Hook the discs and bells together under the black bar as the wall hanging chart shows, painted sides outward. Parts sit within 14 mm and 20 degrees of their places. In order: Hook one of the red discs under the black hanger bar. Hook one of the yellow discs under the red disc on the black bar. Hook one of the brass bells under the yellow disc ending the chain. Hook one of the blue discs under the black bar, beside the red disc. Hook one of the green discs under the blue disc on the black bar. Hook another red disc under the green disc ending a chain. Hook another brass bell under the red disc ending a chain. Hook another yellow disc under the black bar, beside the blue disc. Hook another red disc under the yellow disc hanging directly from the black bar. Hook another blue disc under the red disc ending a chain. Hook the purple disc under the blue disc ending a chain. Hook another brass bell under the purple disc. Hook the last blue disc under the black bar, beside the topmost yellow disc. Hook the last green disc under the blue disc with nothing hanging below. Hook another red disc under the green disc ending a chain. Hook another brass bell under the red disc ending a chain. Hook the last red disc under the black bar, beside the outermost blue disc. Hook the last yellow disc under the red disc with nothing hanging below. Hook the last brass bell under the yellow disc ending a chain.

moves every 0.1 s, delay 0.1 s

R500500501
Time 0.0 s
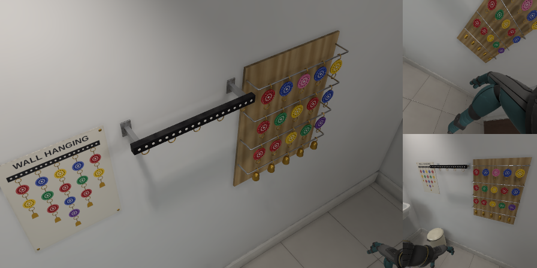C544 R644794409500600500475500597081t513490603i518589604m503590605e608775328

B503498502
B511494509
B522488517
B533482525
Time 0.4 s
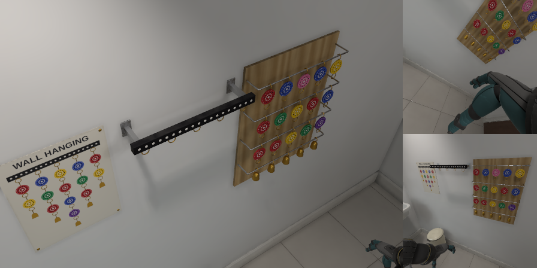C544 R643794415500600500473500596081t513490603i518589604m503590605e609775333

B542478532
B549474539
B555471543
B558470545
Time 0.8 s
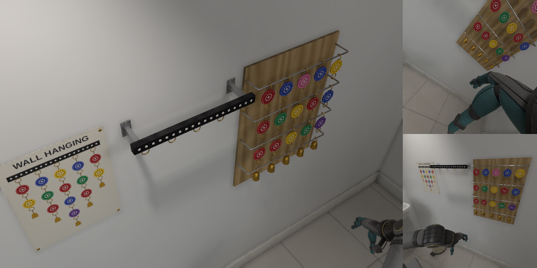C544 R637794441500600500462500593081t513490603i518589604m503590605e612775355

R500500501 B559470545
B557471544
B553473541
B546476536
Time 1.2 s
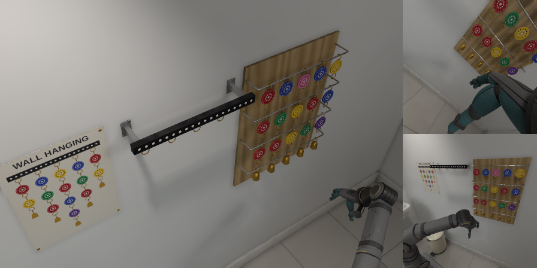C544 R625795470500600500451500587081t513490603i518589604m503590605e611775382

B538480529
B528484522
B517490514
hold
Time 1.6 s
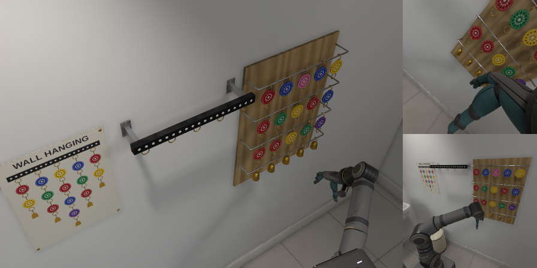C544 R618795485500600500445500584081t513490603i518589604m503590605e610775394

hold
hold
hold
hold
R500498501
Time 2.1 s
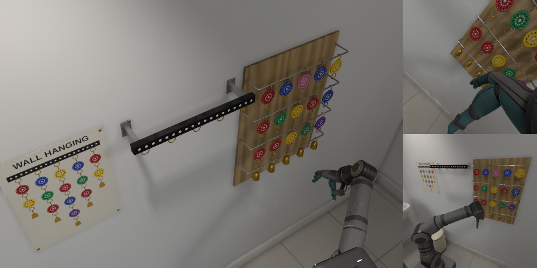C544 R618794485500600500445500583081t513490603i518589604m503590605e610775396

R500495501e500495500
R500490501e500490500
R500485501e501484499
R500480500e500479499
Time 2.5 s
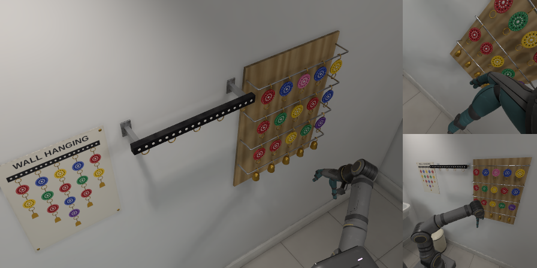C544 R618792485500600500445500583081t513490603i518589604m503590605e610774396

R499475500e500475500
R499470500e499473502
R500467501e498473504
R500469501e498473503
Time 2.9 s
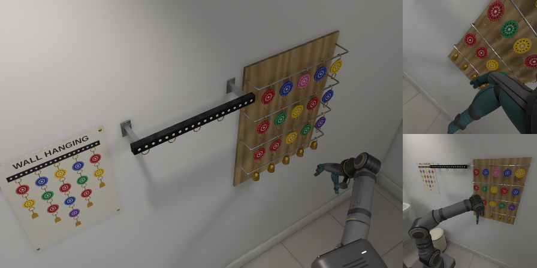C544 R618782485500600500445500583081t513490603i518589604m503590605e610764397

R500471501e499473501
R500473501e500473500
R500473501e500473500
R500473501e500473500
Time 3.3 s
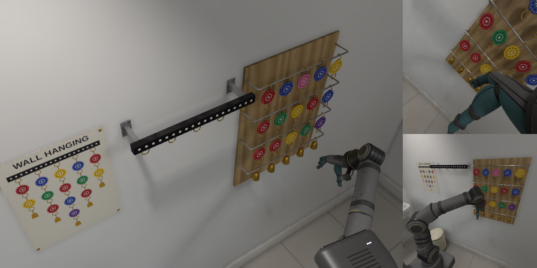C544 R618774485500600500445500583081t513490603i518589604m503590605e609757397

R499473501e500473500
R499473501e500473500
R499473501e500473500
R500472501e500473500
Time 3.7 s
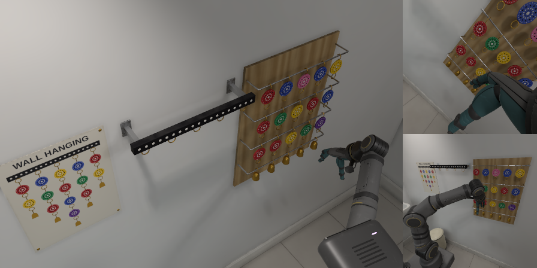C544 R618764485500600500445500583081t513490603i518589604m503590605e609746397

R500473500e500473500
R500474500e500473499
R500474500e500473500
R500474501e500473500
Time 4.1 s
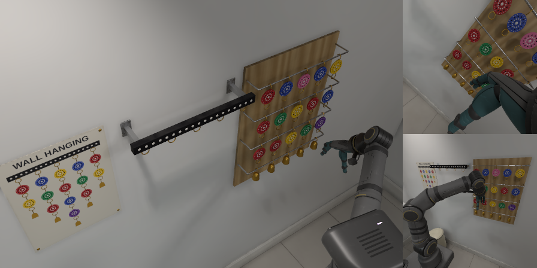C544 R618755485500600500445500583081t513490603i518589604m503590605e609737397

R500473501e500473500
R500472501e500473500
R500472501e500473500
R500473501e500473500
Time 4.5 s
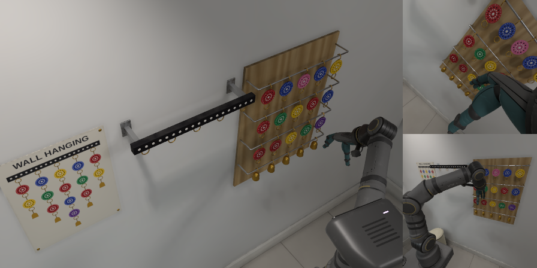C544 R618745485500600500445500583081t513490603i518589604m503590605e609728397

R499474501e500473500
R499474501e500473500
R500473501e500473500
R500473501e501473500
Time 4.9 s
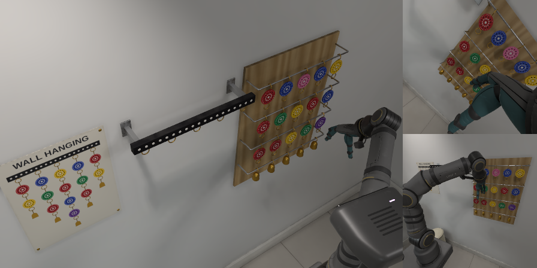C544 R618738485500600500445500583081t513490603i518589604m503590605e609721397

R500474501e501473499
R500474501e501473499
R500476501e501473498
R499479501e502473497
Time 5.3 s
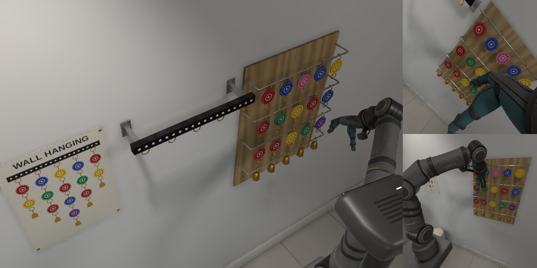C544 R618728485500600500445500583081t513490603i518589604m503590605e610710397

R499484501e501479497
R500489500e501486498
hold
hold
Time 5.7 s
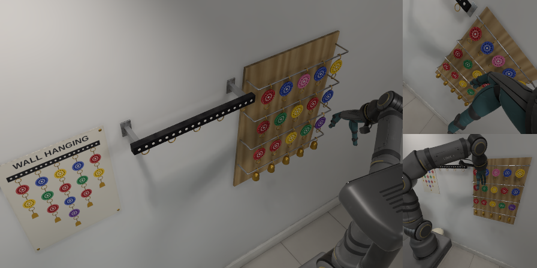C544 R618724485500600500445500583081t513490603i518589604m503590605e610704396

R500499501
hold
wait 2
R498500504501502501500
R496502509502506503500
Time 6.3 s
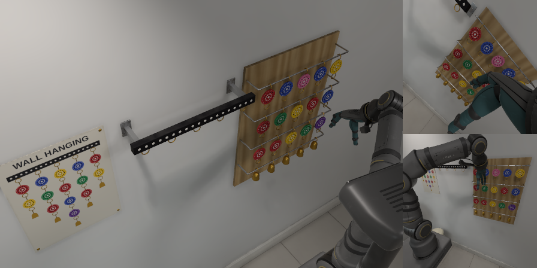C544 R618724485500600500445500583081t513490603i518589604m503590605e610704396

R493504517504512506500
R490505524507518510500
R486505531510524513500e501500490
R483504535513528517500e500500487
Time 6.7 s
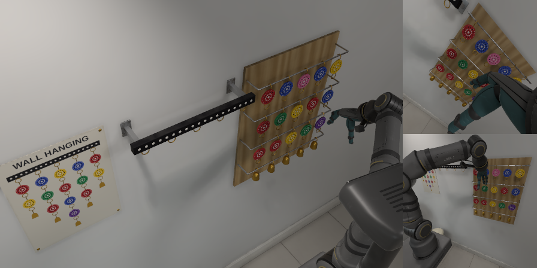C544 R615725491493600506458492590081t513490603i518589604m503590605e611704394

R479501537515531521500e498500485
R476498537518533525500e498500482
R474494533520533528500e497501480
R473490528523531530500e495501479
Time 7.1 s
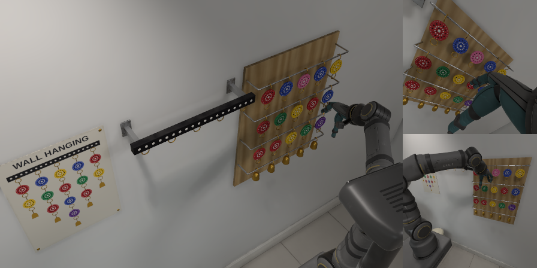C544 R608725503475593528496470595081t513490603i518589604m503590605e610704389

R472487520525528531500
R473484512526525531500
R474484504527520530500
R476484497526516527500e490503482
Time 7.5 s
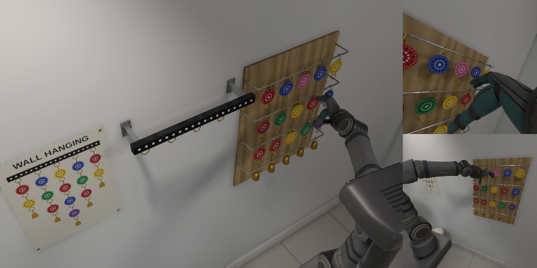C544 R599721510461572557535454582081t513490603i518589604m503590605e608704384

R479486493524511524500e490503485
R482487490521508520500e490503487
R485490490518504516500e492502490
R490493491513502511500
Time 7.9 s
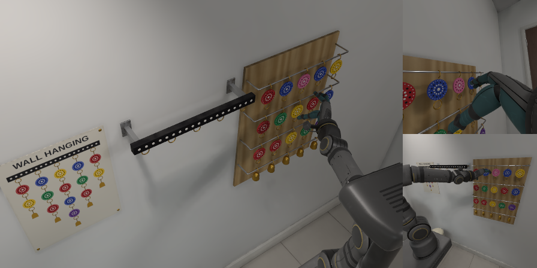C544 R592715509455540579560448561081t513490603i518589604m503590605e605705379

R494496495508501507500
R497498498
hold
hold
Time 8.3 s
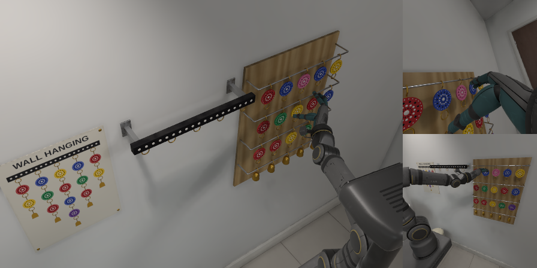C544 R589713507453525584567448553081t513490603i518589604m503590605e604706377

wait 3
R500500502
hold
hold
R500500502
hold
hold
R492501500504499500500t500501501i500499501m500498500
R482503499508497500500t500505501i500495501m500495500
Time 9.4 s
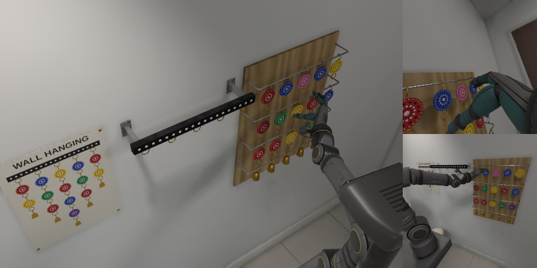C544 R589713507453525584567448553081t513490603i518589604m503590605e604706377

R469505497512496500500t500504501i500495501m500495500
R460506496514495501500t500506501i500496500m500495500
R457506496515495501500i500500499m500496500
R460505497515494501500t500503500i500502499
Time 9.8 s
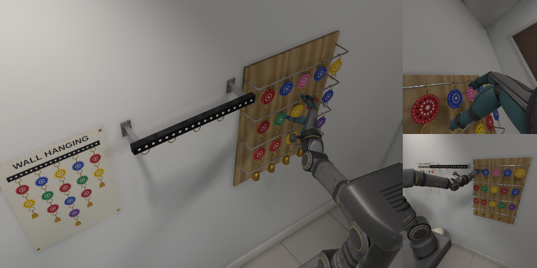C544 R579714506449514585565442549074t513495604i518580607m503584605e604705380

R469505498513495501500i500503498
R478503499510496501500i500503498
R488502499i500503498
Rt500505501i500505499m500498500
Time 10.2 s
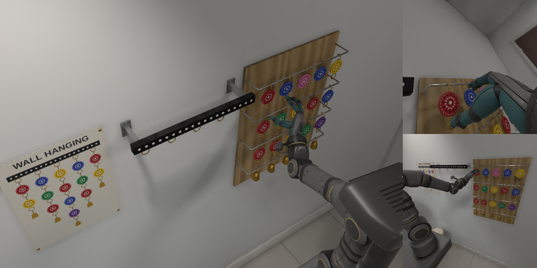C544 R568715505445501583564436543071t513497604i517579607m503582605e603704386

Rt499500500i500506498m500499500
Rt500499500i500503498
Ri500501499m500501500
hold
R498500504
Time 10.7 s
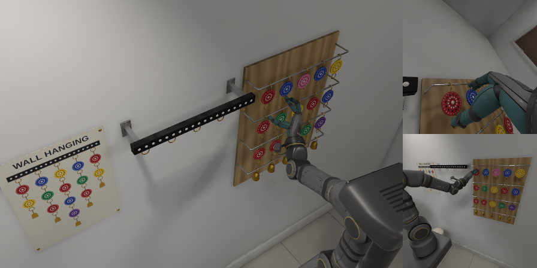C544 R568715504444500583564436543071t513497605i517580607m503581605e603704388

R496500510i501503498
R492499518t500503500i501506498m500499500
R489499526t500512501i500501500m500496500
R485499530t501521501i500494501m500493500
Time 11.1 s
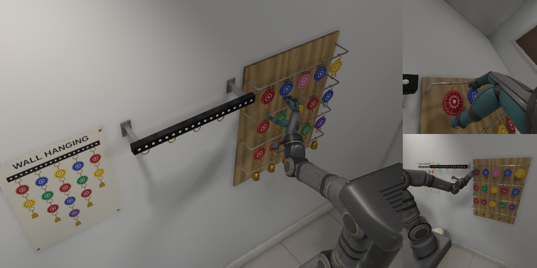C544 R565715509444500583564436543068t513500605i518580607m503581605e602704393

R484500532t500497500i500502499m500501500
R483500530t500490499i500503498
R484500528
R486500524
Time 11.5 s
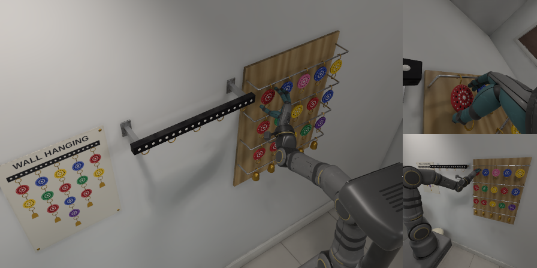C544 R560714518444500583564436543067t513501605i518580606m503580605e600704401

R489500518
R493500512
hold
hold
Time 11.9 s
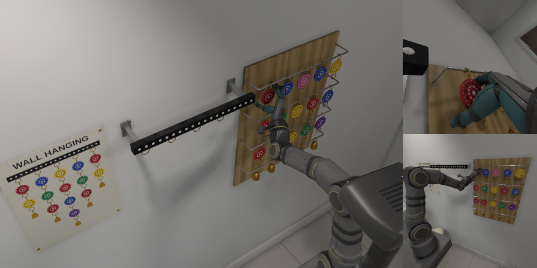C544 R557715524444500583564436543072t513497605i518582605m503581605e599706409

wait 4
R501499500
hold
hold
hold
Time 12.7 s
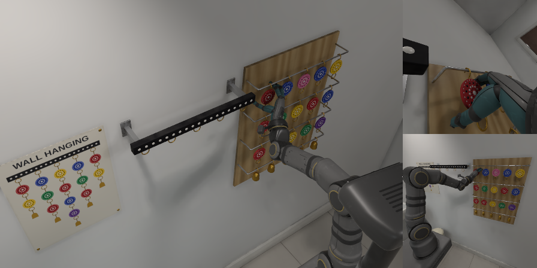C544 R557714523444500583564436543072t513497605i518582605m503581605e599706408

hold
R499500501t500505500i500494500m500494500
Rt500511500i500488500m500489500
Rt500512500i500488500m500488500
Rt500511500i500488500m500488500
R501496500t500511500i500488500m500488500
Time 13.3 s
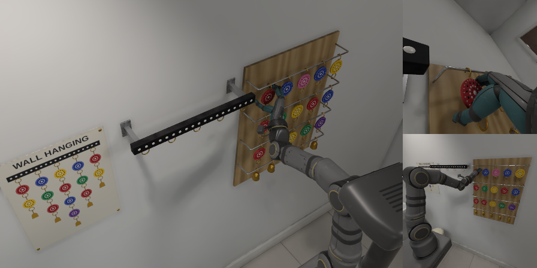C544 R556714524444500583564436543051t513507605i518570605m504571605e599706409

R502492499t500511500i500488500m500488500
R505490494t500498500i500501500m500488500
R509492487t500501500i500499500m500502500
R515496478t501502499
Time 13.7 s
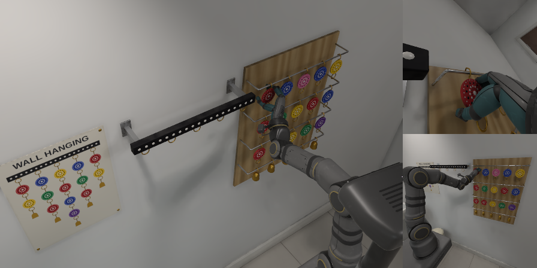C544 R557712522444500583564436543038t512511605i518565606m504556605e599705406

R519498470t501506499i500495499m500504499
R519500461
R513501455
R492504453
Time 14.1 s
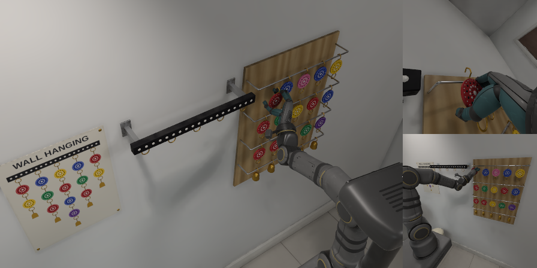C544 R562711514444500583564436543037t513513604i518563605m504561605e601704397

R468505455
R450507459
R442507461
R440508462
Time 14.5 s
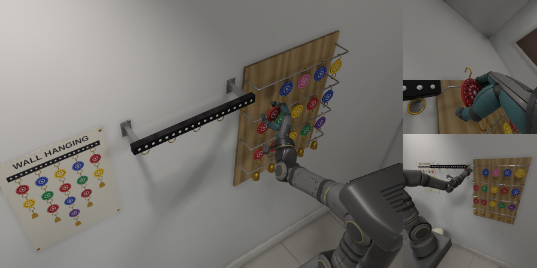C544 R556713498444500583564436543036t513513604i518562605m504561605e603704386

R439508462
R439508461
R439508461500500499500
R440508461
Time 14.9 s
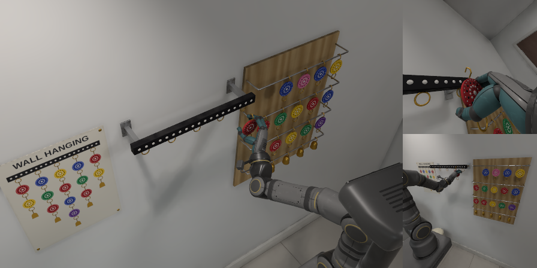C544 R536715485444500583564436543036t513513604i518562605m504561605e601704389

R440507462
R440507462
R440507462
R440508462e460517541
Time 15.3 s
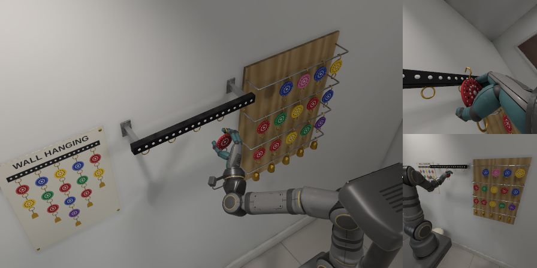C544 R516718471445500583563435542036t513513604i518562605m504561605e594705399

R440508462
R440507462
R441507462
R444506464
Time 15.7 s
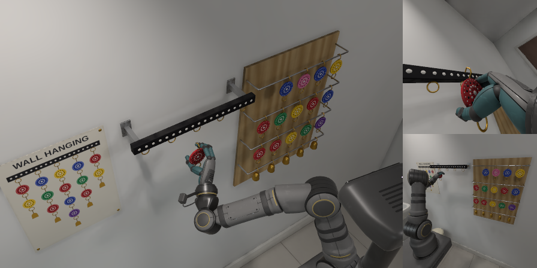C544 R495720458445501583564436543036t513513604i518562605m504561605e579711411

R448506468
R455505473
R463503478
R473502484
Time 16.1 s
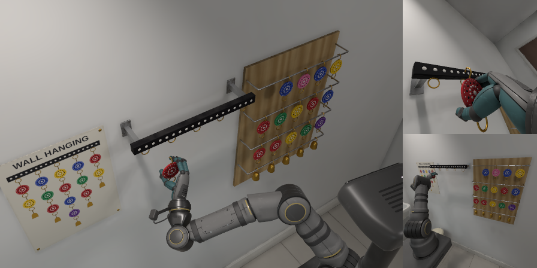C544 R477722446445501584564436543036t513513604i518562605m504561605e563722412

R483501490
R491500495
hold
hold
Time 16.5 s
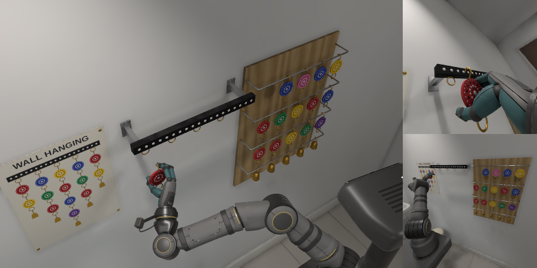C544 R470723441445501583563436543036t513513604i518562605m504561605e556728409

hold
hold
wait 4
R497499508
R493499515499501500500
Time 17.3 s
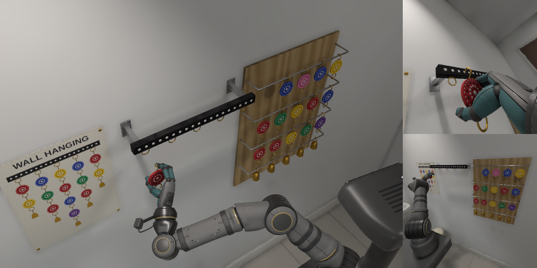C544 R469723442444500583563435543036t513513604i518562605m504561605e556728409

R488499523
R486499527498502500500
R485499527
R486500525
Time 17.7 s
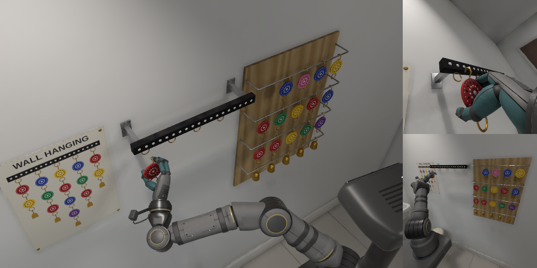C544 R465723449446502584564436542036t513513604i518562605m504561605e553731410

R489502520
R492504515
R496506509
R499508504
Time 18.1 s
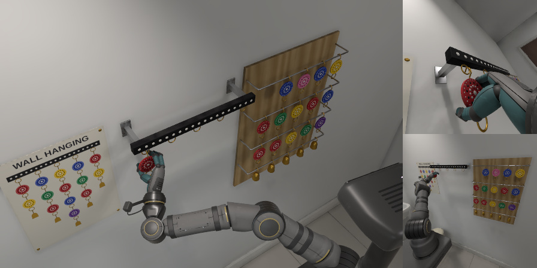C544 R461724455446502584564436542036t513513604i518562605m504561605e549737410

hold
hold
hold
R501500501
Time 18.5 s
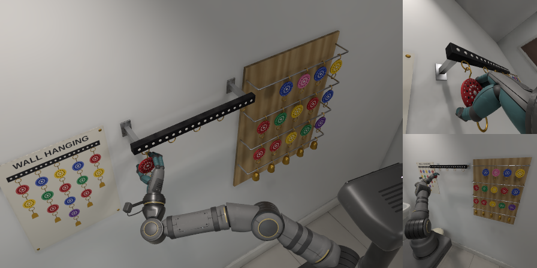C544 R461726455446502584564436542036t513513604i518562605m504561605e549737411

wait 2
R501500501t500502500i500499500
R501501501t501500500i500499500
Rt500499500i500501500m500501500
Rt500498500i500502500m500502500
Rt500498500i500503500m500503500
R502500499t500497500i500503500m500504500
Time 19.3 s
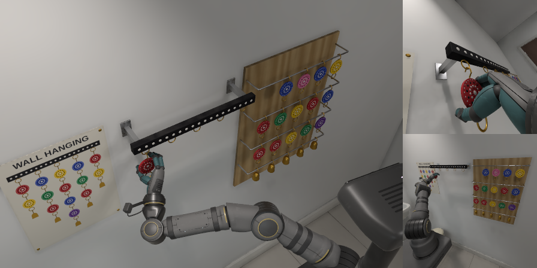C544 R461726455446502584564436542039t513511604i518564605m504562605e549737411

R505499494t500491500i500510500m500511500
R511499487t500486501i500514501m500516501
R518498477i500514500m500515500
R525499471i500508500
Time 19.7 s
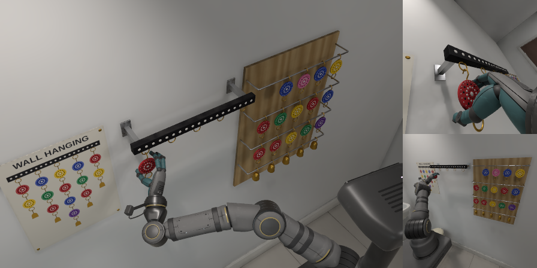C544 R464726451446502584564436543067t513499605i518578606m503577605e551734411

R535503476m500504500
R544509488
R551515507
R555520523e538470508
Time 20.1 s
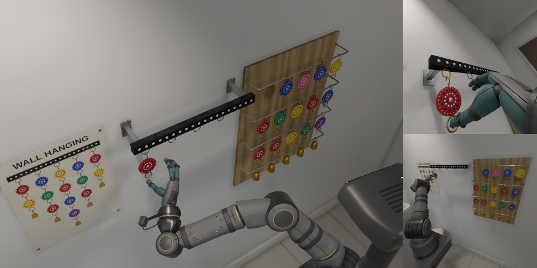C544 R477729446445502584564436543073t513496605i518582605m503581605e560724412

R557523533
R558525538
R559525539
R559525539
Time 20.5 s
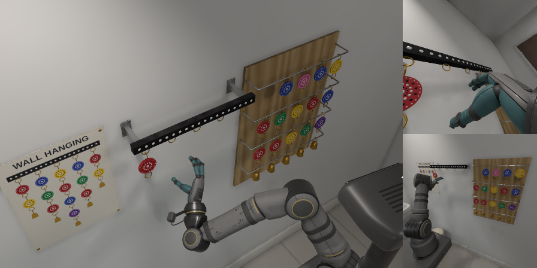C544 R492735456445501584564436543073t513496605i518582605m503581605e570717414

R559525539
R558525539
R558525539
R558525538
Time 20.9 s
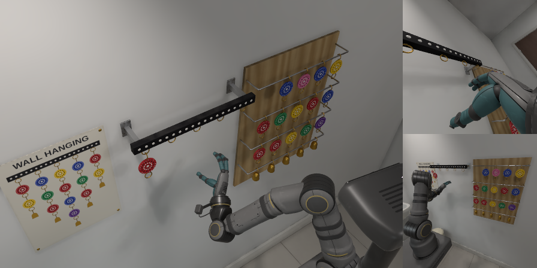C544 R514745470445502584564436543073t513496605i518582605m503581605e582711414

R558525537500500500500
R557525537
R557525538
R557525538
